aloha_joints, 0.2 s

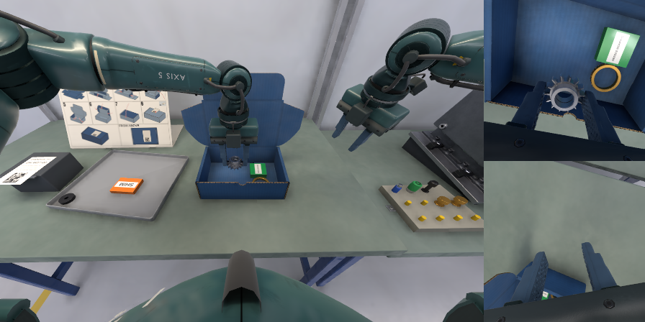R joints 125 58 -110 109 -81 85 -71, 465 -271 172, 25 -1 -97, -84 -50 -21, 43. L joints 115 14 -110 90 -65 79 -111, 453 18 109, 0 1 -100, 0 -100 -1, 46. Torso joints 251. Base. Head 0 41. Camera 114 0 407, 75 0 -66, 0 -100 0
[2.011, 0.246, -1.913, 1.566, -1.135, 1.370, -1.939, 0.41, 2.183, 1.005, -1.914, 1.901, -1.410, 1.486, -1.240, 0.39, 0.251, 0.000, 0.000, 0.000, -0.001, 0.720]

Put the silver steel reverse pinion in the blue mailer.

[1.960, 0.222, -1.935, 1.575, -1.181, 1.314, -1.906, 0.35, 2.183, 1.005, -1.914, 1.901, -1.410, 1.485, -1.240, 0.39, 0.251, 0.000, 0.000, 0.000, -0.003, 0.720]
